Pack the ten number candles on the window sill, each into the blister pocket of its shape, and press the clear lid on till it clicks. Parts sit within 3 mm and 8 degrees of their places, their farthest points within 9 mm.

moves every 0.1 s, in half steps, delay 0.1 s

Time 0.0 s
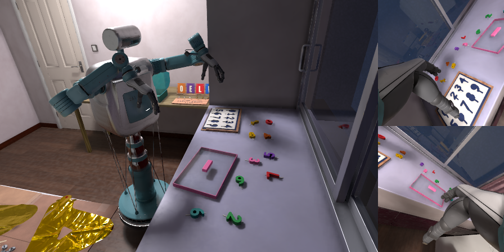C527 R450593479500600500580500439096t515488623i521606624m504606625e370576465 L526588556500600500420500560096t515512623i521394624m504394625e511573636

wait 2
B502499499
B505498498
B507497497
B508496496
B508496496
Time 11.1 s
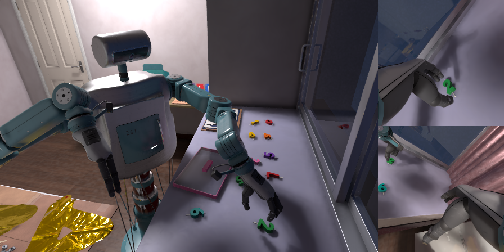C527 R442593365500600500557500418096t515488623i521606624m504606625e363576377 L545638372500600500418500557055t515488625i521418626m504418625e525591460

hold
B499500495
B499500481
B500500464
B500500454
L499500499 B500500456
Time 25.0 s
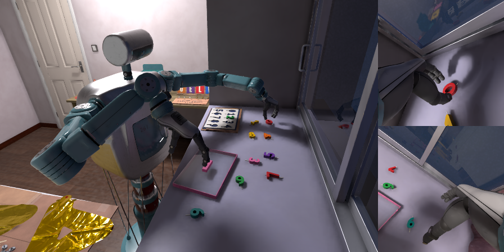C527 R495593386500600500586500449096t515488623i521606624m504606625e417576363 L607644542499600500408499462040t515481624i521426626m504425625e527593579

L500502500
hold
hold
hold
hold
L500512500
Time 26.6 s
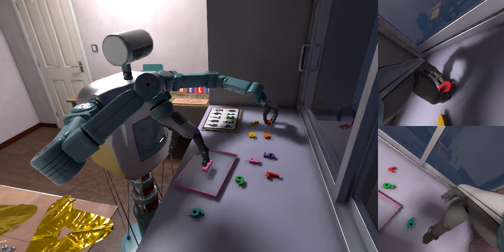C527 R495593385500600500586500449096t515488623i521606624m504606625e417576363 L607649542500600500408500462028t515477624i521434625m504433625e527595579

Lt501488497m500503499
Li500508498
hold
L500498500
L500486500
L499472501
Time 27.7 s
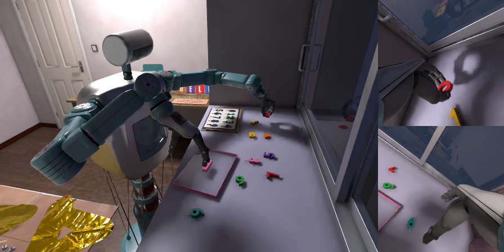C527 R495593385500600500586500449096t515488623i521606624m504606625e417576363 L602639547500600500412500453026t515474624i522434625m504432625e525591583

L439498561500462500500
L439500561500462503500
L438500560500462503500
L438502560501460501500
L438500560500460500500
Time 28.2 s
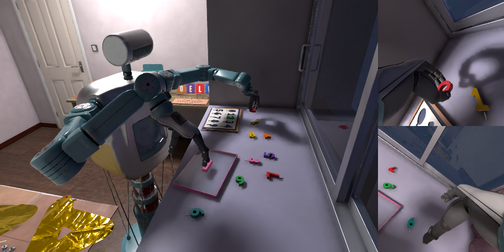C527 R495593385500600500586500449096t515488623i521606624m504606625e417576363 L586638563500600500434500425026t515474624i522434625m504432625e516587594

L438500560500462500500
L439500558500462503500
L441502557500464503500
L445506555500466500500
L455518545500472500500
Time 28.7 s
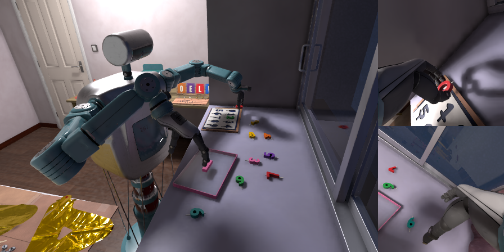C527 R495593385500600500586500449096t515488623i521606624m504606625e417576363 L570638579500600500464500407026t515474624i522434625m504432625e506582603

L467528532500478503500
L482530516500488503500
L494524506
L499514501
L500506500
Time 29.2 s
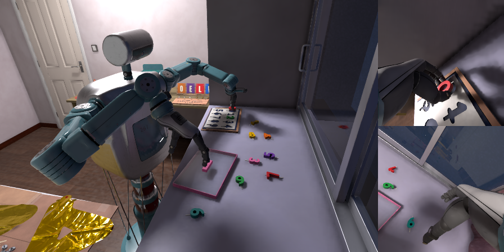C527 R495593385500600500586500449096t515488623i521606624m504606625e417576363 L562644586499600500480500402026t515474624i522434625m504432625e501579605

hold
hold
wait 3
L501504499500496500500
L503508500
L501510501500498500500
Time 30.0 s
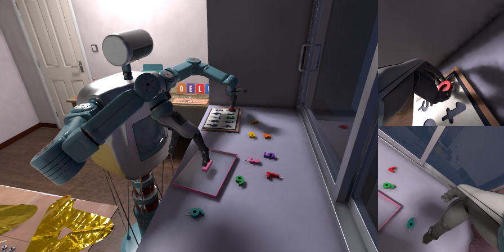C527 R494593385500600500586500449096t515488623i521606624m504606625e417576363 L562645586499600500481500402026t515474624i522434625m504432625e502580605

L500510500
hold
hold
L500502500
hold
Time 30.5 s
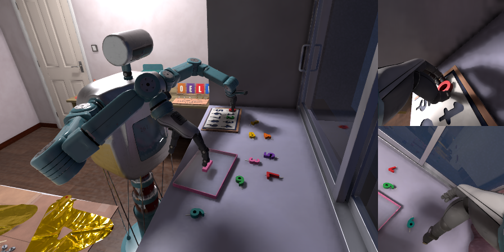C527 R495593385500600500586500449096t515488623i521606624m504606625e417576363 L562647586499600500482500402026t515474624i522434625m504432625e502580605

hold
hold
Lt501495499i499504499m500502499
L500502500t500501500i500501500m500501500
Li500499500m500499500
L500500500t500501500i500498500m500498500
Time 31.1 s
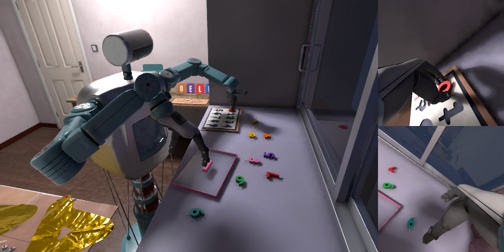C527 R495593385500600500586500449096t515488623i521606624m504606625e417576363 L562647586499600500482500402028t515476624i521434625m504432625e502580605

Lt500501500i500497500m500497500
L500498500t500502500i500496500m500496500
L500488500t500503500i500495500m500496500
L501476499500498500500i500495500
L507464487500494500500
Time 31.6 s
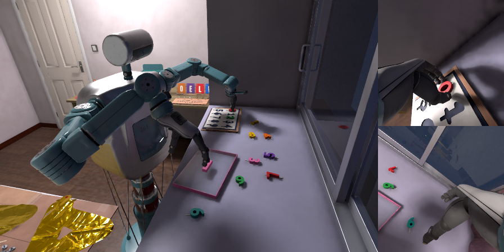C527 R495593385500600500586500449096t515488623i521606624m504606625e417576363 L562645586499600500482500402036t515479624i522429625m504427625e502580605

L516460471500490500500t500497500i500502500m500502500
L530470448500482500500t500495500i500504500m500504500
L541484431500474500500e572536447
L542496430500474500500t500497500i500504500m500504500e571522440
L538498437500478500500t500498500i499502500m500501500e561498442
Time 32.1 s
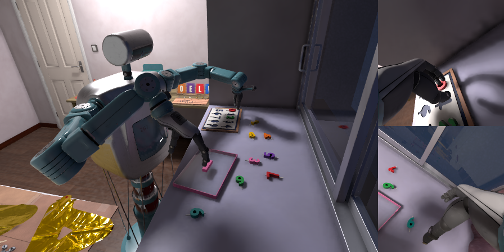C527 R495593385500600500586500449096t515488623i521606624m504606625e417576363 L569638574499600499498499400030t515475624i522430625m504430625e512585598

L532500443500480500500t500500501i500501500m500501500e556482440
L539498435501476499500t500499500i500501500e559478426
L547498424501472499500t500494499i500504499m500502500e563484411
L547504421500472500500t500498499i499500500m500499500e557488402
L543508425500474500500t500501500i500499500m500501500e547498404
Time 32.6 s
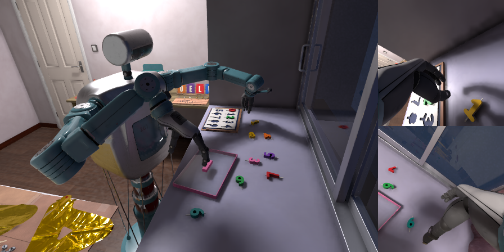C527 R494593386500600500586500449096t515488623i521606624m504606625e417576363 L580638556500600500521500402023t515472624i521434625m504432625e528582578

L532518443499480499500e533502421
L522530463500486500500e521508440
L514526480500492500500e510504463
L505520491
L501512499
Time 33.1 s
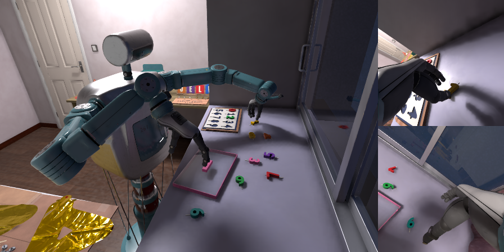C527 R495593385500600500586500449096t515488623i521606624m504606625e417576363 L587644544499600500535500406026t515474624i521432625m504433625e536582559

hold
L500502500
hold
hold
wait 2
L500512500
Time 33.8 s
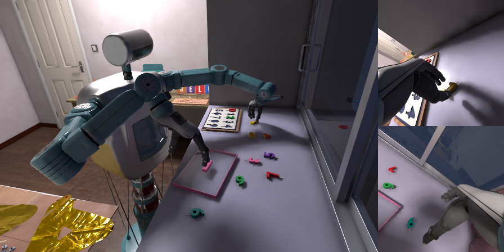C527 R495593385500600500586500449096t515488623i521606624m504606625e417576363 L587645544499600500534500406026t515474624i521432625m504433625e537583559

L500524503t500498500i500501500m500502500
L500524503501500499500t500496500i500503500m500504500
L500518500
Lt500496500i500504500m500504500
L500502500t500497500i500504500m500504500
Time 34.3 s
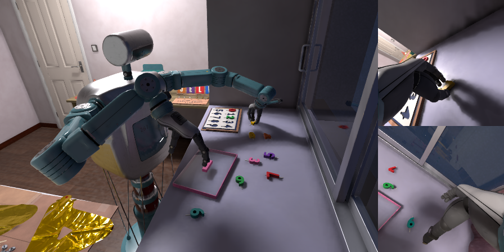C527 R495593385500600500586500449096t515488623i521606624m504606625e417576363 L587650544500600500534500406020t515470624i521435625m504436625e537585558

Lt500497500m500504500
Lt500497500i500504500m500504500
Lt500501500i500504500m500504500
Lt500498500i500501500m500499500
L500502500t500493498i500502499m500500499
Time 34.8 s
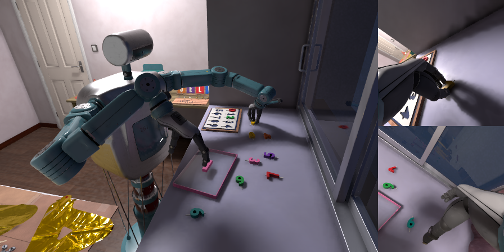C527 R495593385500600500586500449096t515488623i521606624m504606625e417576363 L587650545500600500534500406014t515469625i521439625m504441625e537585558

Lt501487496i500504498m500501499
Li499505498m500503499
Li499506498m500505499
L500498500m500505498
L500488500i500507498
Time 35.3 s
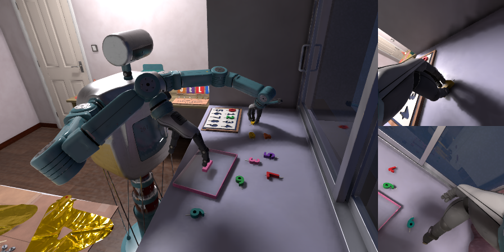C527 R495593385500600500586500449096t515488623i521606624m504606625e417576363 L587650545500600501534500406011t516466624i520439625m504440625e537585558

L499472501
L492454509499506499500
L481444520500514500500e486464547
L464456538500524500500e474464571
L450478552499532501500e460478592
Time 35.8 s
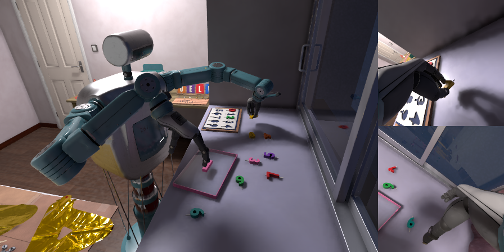C527 R495593385500600500586500449096t515488623i521606624m504606625e417576363 L582639549501600500525500403011t516466624i521440625m504440625e533579568

L444494560499536501500e449492598
L444500560501538501500
L444500557500538500500
L444502557500538500500
L445502555500536503500
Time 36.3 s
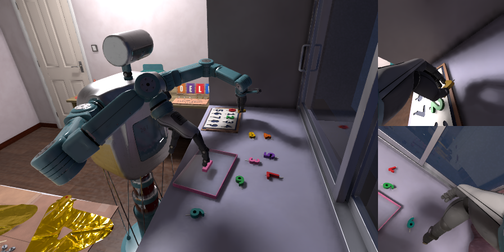C527 R495593385500600500586500449096t515488623i521606624m504606625e417576363 L569638563501600500494500400011t516466624i521440625m504440625e521579589

L449506551500534503500
L459518541500528500500
L470528529500520500500
L483530517501510501500
L494526506
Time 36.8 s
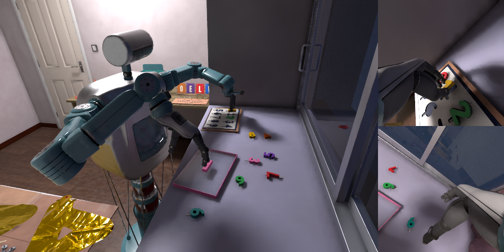C527 R494593386500600500586500449096t515488623i521606624m504606625e417576363 L558642574500600500468500405011t516466624i521440625m504440625e503585604

L500514500500500500500
L500506500
hold
hold
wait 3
L501502499500504500500
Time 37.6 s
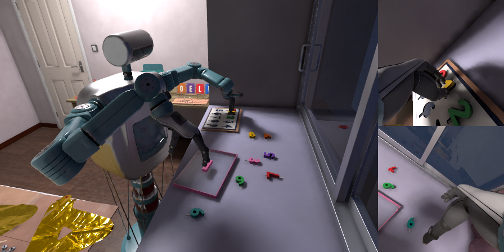C527 R495593385500600500586500449096t515488623i521606624m504606625e417576363 L558645575500600500468500405011t516466624i521440625m504440625e502585605

L500506497500506500500t500490497i500506498
L499510499
L500510500
hold
L500502500
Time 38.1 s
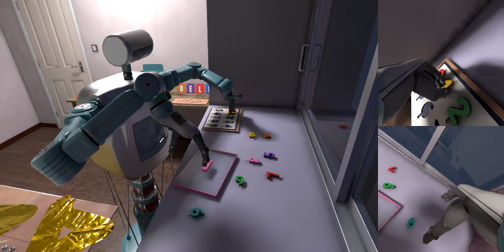C527 R495593385500600500586500449096t515488623i521606624m504606625e417576363 L558647574500600500466500406011t515466624i521440625m504440625e502585605

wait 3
L500502500t500495499i500503499m500502499
Lt501500500i500501500m500501500
Lt500501500i500499500m500499500
Lt500502500i500498500m500498500
L500500500t500502500i500498500m500497500
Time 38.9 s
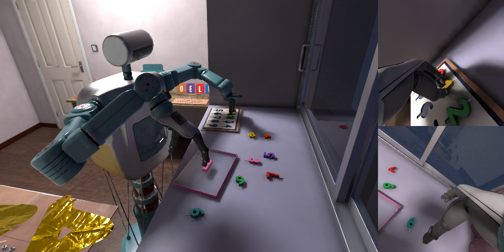C527 R494593385500600500586500449096t515488623i521606624m504606625e417576363 L558647574500600500466500406013t515468624i521439625m504440625e502585605

L500496500t500503500i500497500m500497500
L500486500t500504500i500496500m500497500
L501474496i500497500m500496500
L509462481500502500500
L520458461500506500500t500503500i500498500m500496500
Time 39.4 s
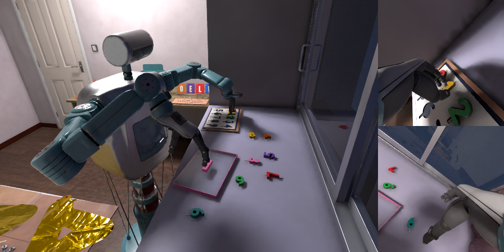C527 R495593385500600500586500449096t515488623i521606624m504606625e417576363 L558644574500600500466500406022t515472624i521434625m504435625e502585605

L534470435500510500500t500508500i500492500m500492500
L543486414500514500500t500510500i500491500m500491500
L547496404500514500500
L548500403500514500500e573478426
L548500403500514500500e566480422
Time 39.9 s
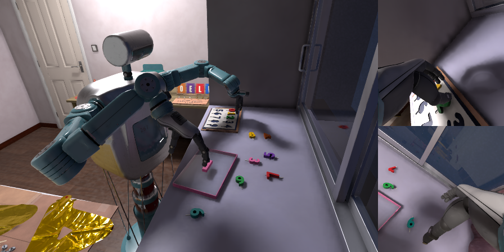C527 R495593385500600500586500449096t515488623i521606624m504606625e417576363 L567638556500600500457500410041t515481624i521426625m504425625e516581594

L548500403499514499500e557482422
L547502404499514499500e550490421
L548500403500516500500e546490414
L548498403500516500500
L547498404499516499500
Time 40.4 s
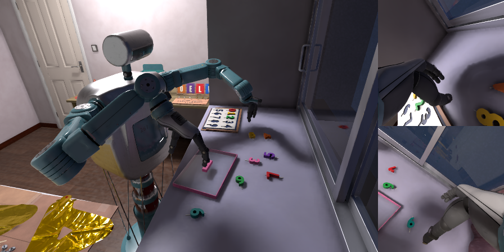C527 R495593385500600500586500449096t515488623i521606624m504606625e417576363 L579638530499600500445500416043t515482624i521425625m504424625e532577572

L546502408499514499500
L543506414499512499500
L533518430499510499500
L524528451501508499500
L513528474
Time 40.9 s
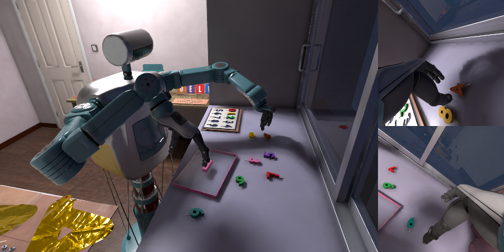C527 R495593385500600500586500449096t515488623i521606624m504606625e417576363 L591640506499600500436500424043t515482624i521425625m504424625e538578549

L505522489499502499500e501504487
L501512499
L500504500
hold
hold
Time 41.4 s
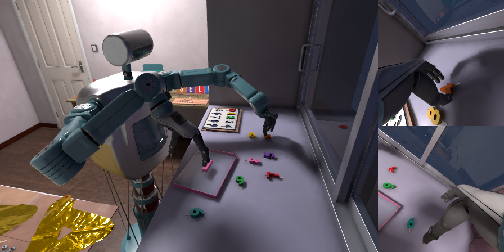C527 R495593385500600500586500449096t515488623i521606624m504606625e417576363 L593645502500600500434500425043t515482624i521425625m504424625e539580545

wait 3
L499514501
L499526501t500498500i500502500m500503500
L499526501t500495500i500504500m500505500
L500518500
Li500504500m500505500
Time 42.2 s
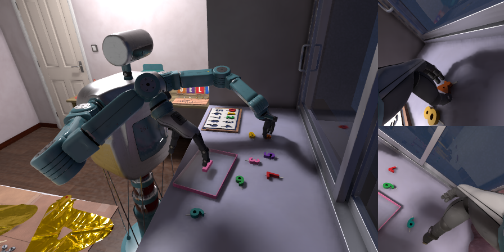C527 R495593385500600500586500449096t515488623i521606624m504606625e417576363 L592649503500600500434500425039t515481624i521426625m504427625e539582544

Lt500497500i500504500m500505500
Li500504500m500505500
Lt500497500i500504500m500505500
L500502500t500502500i500504500m501500500
Lt500498500i500501500m500501500
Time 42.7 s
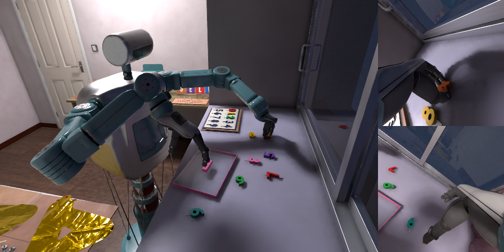C527 R495593385500600500586500449096t515488623i521606624m504606625e417576363 L592650503500600500434500425030t515477624i521432625m504433625e539583544

Lt500492499i500502499m500502499
Lt501487498i500504499m500504499
Li500505499
Lt501488498i500507499m500505499
L501498501m500506498
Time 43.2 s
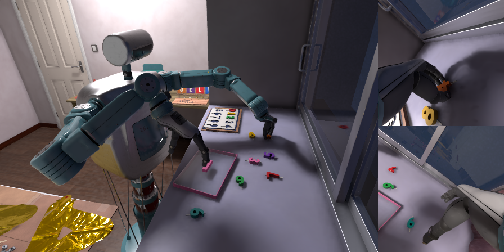C527 R494593385500600500586500449096t515488623i521606624m504606625e417576363 L592650503500600500434500425028t515476624i521432625m504433626e539583544

L501488501
L500472500500502500500
L494452503500508500500
L489442506500516500500
L483458512500526500500
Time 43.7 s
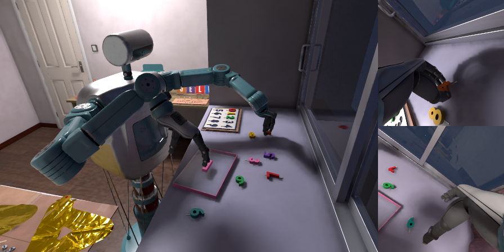C527 R495593385500600500586500449096t515488623i521606624m504606625e417576363 L592642503500600500431500428028t515476624i521433625m504434625e539580546

L478480515500532500500e489478555
L475494518500536500500
L474498516500538500500
L475502518501538501500
L475500518500538503500
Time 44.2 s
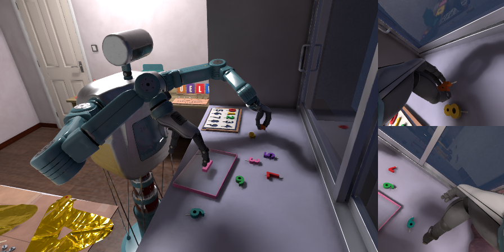C527 R495593385500600500586500449096t515488623i521606624m504606625e417576363 L585638507501600500412501453028t515476624i521433625m504434625e536576561

L475500518499538501500
L475500518500538500500
L474500516500538500500
L474500516499538501500
L475500518500536500500
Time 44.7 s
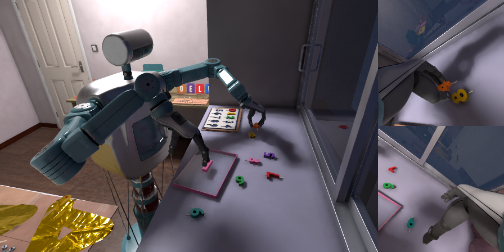C527 R495593385500600500586500449096t515488623i521606624m504606625e417576363 L579638512500600500401500487028t515476624i521433625m504434625e530577576

L475500518500536500500
L475500518500538500500
L475500518499538501500
L472500518499538501500
L474500519500538500500
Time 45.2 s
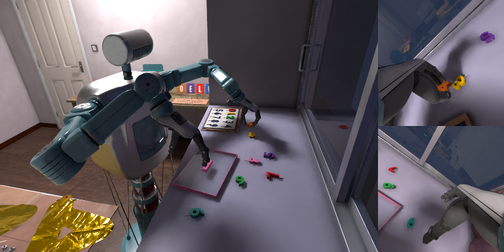C527 R495593385500600500586500449096t515488623i521606624m504606625e417576363 L572638517500600500402500522028t515476624i521433625m504434625e521579589

L475500518500538500500
L475500518500538500500
L475500518500538500500
L474500516500538500500t500488497m501504499
L474500516501538501500
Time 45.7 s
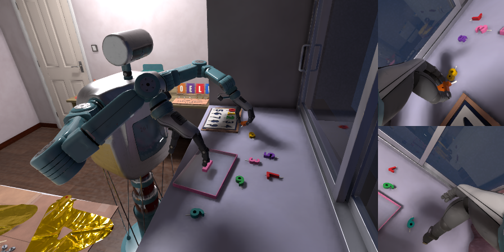C527 R495593385500600500586500449096t515488623i521606624m504606625e417576363 L565638521500600500416501555028t515476624i521433625m504434625e511582599

L475500518501538501500
L475500518500538500500
L475502518500538500500
L475502518500538500500
L475500518500538500500
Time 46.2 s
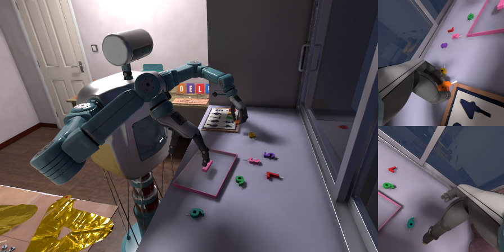C527 R495593385500600500586500449096t515488623i521606624m504606625e417576363 L557638527500600500443500582027t515476624i521433625m505433626e502584605

L475500518500538500500e482510508
L475500518501540501500e485512505
L475500518501540501500
L475500518500538500500
L472504518500536500500
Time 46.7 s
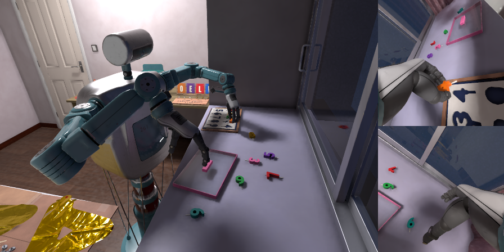C527 R495593385500600500586500449096t515488623i521606624m504606625e417576363 L551638531500600500473500596027t515476624i521433625m505433626e499586607

L476504516500536500500
L482516513501530501500
L486528509501522501500
L492532506500512500500
L497526503500504500500
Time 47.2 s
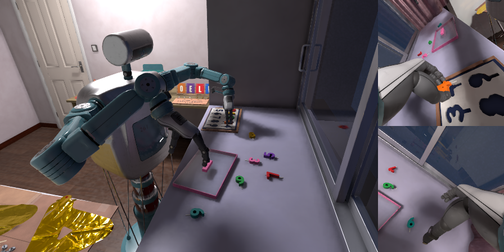C527 R495593385500600500586500449096t515488623i521606624m504606625e417576363 L546642534500600500499500600027t515476624i521433625m505433626e498586607

L500516500
Lt502489497i499507498
hold
L500500500
hold
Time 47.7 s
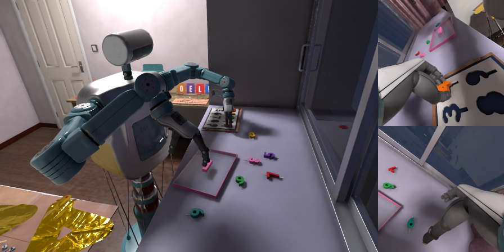C527 R495593385500600500586500449096t515488623i521606624m504606625e417576363 L546645534500600500500500600027t516476624i521433625m505434626e498586607

hold
hold
L500502500500502500500
L503506500
L503510500
L500512500
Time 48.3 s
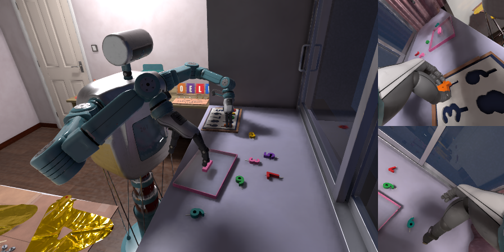C527 R495593385500600500586500449096t515488623i521606624m504606625e417576363 L546646534500600500500500600027t516476624i521433625m505434626e499586607

hold
hold
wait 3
L500502500t500494499i500504499m500502499
Lt500501500i500501500m500501500
Li500499500m500499500
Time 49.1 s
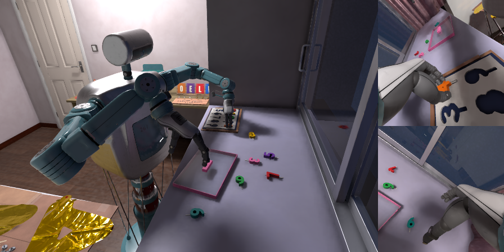C527 R495593385500600500586500449096t515488623i521606624m504606625e417576363 L546647534500600500500500600028t516476624i521433625m505434626e499586607

Lt500501500i500498500m500498500
Lt500501500i500497500m500497500
L500498500t500502500i500496500m500496500
L500486500t500504500i500495500m500495500
L501474496t500502500i500496500m500495500
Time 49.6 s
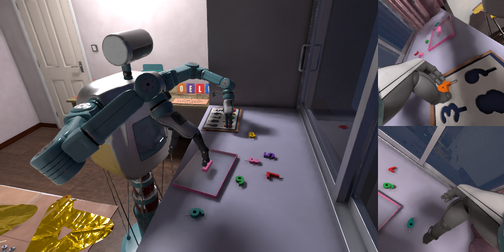C527 R495593385500600500586500449096t515488623i521606624m504606625e417576363 L546647534500600500500500600033t516479624i521430625m505431625e499586607

L505462480500492500500t499500500m500496500
L509458462500484500500t500501500i500497500m500496500
L515468435500476500500t500507500i500492500m500492500
L518486415500468500500t500508500
L519496405500462500500
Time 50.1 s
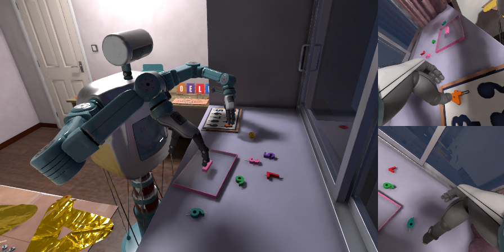C527 R494593386500600500586500449096t515488623i521606624m504606625e417576363 L548638526500600500490500599043t516482624i521424625m505424625e503584605

L520500403499462499500
L520500403499462499500
L520500403499462499500e569476430
L520500403499462499500e567472420
L522500405500462500500
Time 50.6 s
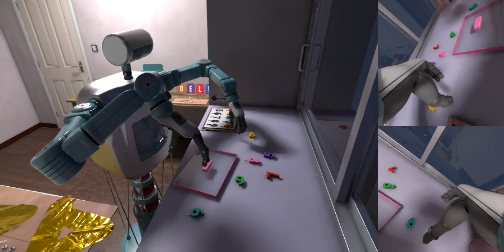C527 R495593386500600500586500449096t515488623i521606624m504606625e417576363 L553638498500600500453500588055t515488624i521419625m505419625e523577586

L522500405500462500500
L521500402499462499500
L520500403499462499500
L520500406499462499500
L520502409499462499500e525496386
